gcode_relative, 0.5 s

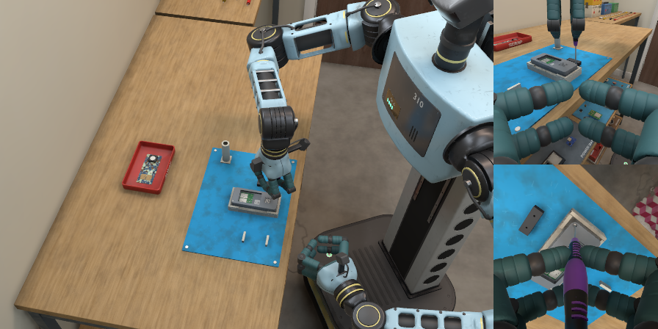R 413 -26 76, 2 2 -100, -18 98 1, 3, tips 18 -10 107, 19 9 107, -19 5 109, -19 -4 109. L 375 142 76, 11 -99 -12, -99 -11 0, 3, tips 19 10 109, 19 -10 109, -19 -10 109, -19 10 109. Base. Camera 707 680 1135, -19 -59 -79, -95 31 0

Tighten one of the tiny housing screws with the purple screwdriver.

T1 G91 G1 X-2.7 Y6.2 Z6.6 A0.2 B-0.4 C20.8 S0.0
T2 G91 G1 X0.0 Y0.0 Z0.0 A0.0 B0.0 C0.0 S3.3
